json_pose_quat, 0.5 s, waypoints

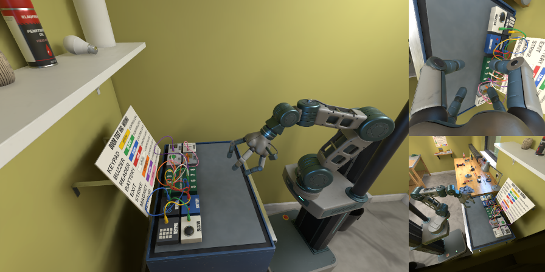R 504 33 1156, 57 -8 -82, 55 -70 45, 76, tips 0 -48 157, 47 0 158, 0 47 157, -47 0 157. Base. Camera 771 561 1676, -19 -81 -55, -97 23 -1
{"arm": {"position": [0.504, 0.033, 1.156], "rotation": [0.149, 0.884, 0.357, 0.261], "gripper": 0.076, "thumb": [0.000, -0.048, 0.157], "index": [0.047, 0.000, 0.158], "middle": [0.000, 0.047, 0.157], "ring": [-0.047, 0.000, 0.157]}, "base": [0.000, 0.000, 0.000]}

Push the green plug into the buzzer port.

{"arm": {"position": [0.488, 0.021, 1.157], "rotation": [0.152, 0.885, 0.360, 0.254], "middle": [0.000, 0.048, 0.157]}}
